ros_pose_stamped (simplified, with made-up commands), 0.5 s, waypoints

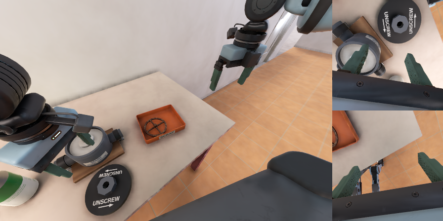R 468 -336 250, 0 0 -100, 0 -100 0, 110. L 388 152 182, 0 0 -100, -87 49 0, 70. Base. Camera 212 -25 463, 66 -22 -72, -31 -95 0
right_pose: {position: {x: 0.4683, y: -0.3365, z: 0.2497}, orientation: {x: 1.000, y: 0.000, z: 0.000, w: 0.000}}
right_gripper: {position: 0.1100}
left_pose: {position: {x: 0.3880, y: 0.1520, z: 0.1818}, orientation: {x: -0.503, y: 0.864, z: 0.000, w: 0.002}}
left_gripper: {position: 0.0703}
base: {forward: 0.0000, left: 0.0000, turn_left: 0.000}

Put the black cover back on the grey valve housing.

right_pose: {position: {x: 0.4686, y: -0.3365, z: 0.2499}, orientation: {x: 1.000, y: 0.000, z: 0.000, w: 0.000}}
left_pose: {position: {x: 0.3447, y: 0.1347, z: 0.1078}, orientation: {x: -0.489, y: 0.872, z: 0.001, w: -0.001}}
